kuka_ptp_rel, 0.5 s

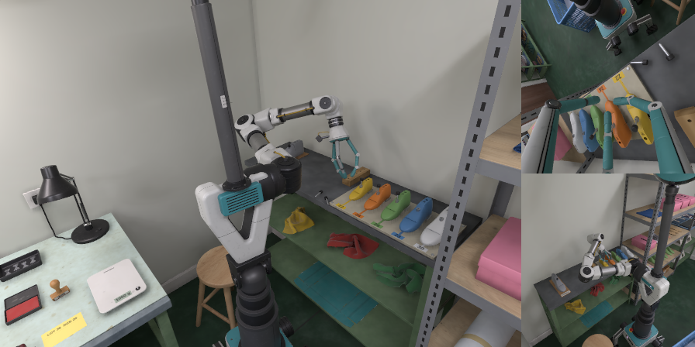R joints 103 4 64 132 44 87 94, 94 -513 127, -50 13 -85, 44 -81 -39, 28, tips 0 -25 199, 16 9 199, -16 9 200. Torso joints 238. Base. Camera -764 304 813, 78 -39 -49, -49 -87 -9

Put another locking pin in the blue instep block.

PTP_REL {A1 -8.43, A2 -0.44, A3 4.20, A4 1.16, A5 6.66, A6 10.38, A7 32.91}
GRIP(27.6)
